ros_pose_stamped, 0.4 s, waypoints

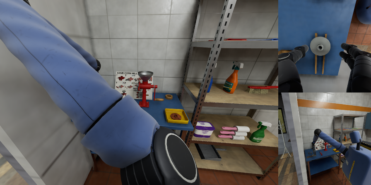R 597 -709 74, -2 0 -100, -17 98 1, 103, tips 0 -64 176, 15 61 178, -15 62 178. Base. Head -75 25. Camera 81 -95 552, 23 -87 -43, -97 -26 0
pose: {position: {x: 0.5972, y: -0.7088, z: 0.0742}, orientation: {x: 0.087, y: -0.996, z: -0.002, w: 0.008}}
gripper: {position: 0.1026}
thumb: {thumb_x: 0.0000, thumb_y: -0.0635, thumb_z: 0.1764}
index: {index_x: 0.0152, index_y: 0.0614, index_z: 0.1781}
middle: {middle_x: -0.0152, middle_y: 0.0617, middle_z: 0.1781}
base: {forward: 0.0000, left: 0.0000, turn_left: 0.000}
head: {pan: -1.307, tilt: 0.441}

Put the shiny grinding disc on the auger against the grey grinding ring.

pose: {position: {x: 0.5990, y: -0.7080, z: 0.0699}, orientation: {x: 0.088, y: -0.996, z: -0.003, w: 0.004}}
gripper: {position: 0.1032}
thumb: {thumb_x: 0.0000, thumb_y: -0.0639, thumb_z: 0.1763}
index: {index_x: 0.0152, index_y: 0.0625, index_z: 0.1780}
middle: {middle_x: -0.0152, middle_y: 0.0621, middle_z: 0.1780}
head: {pan: -1.306, tilt: 0.441}
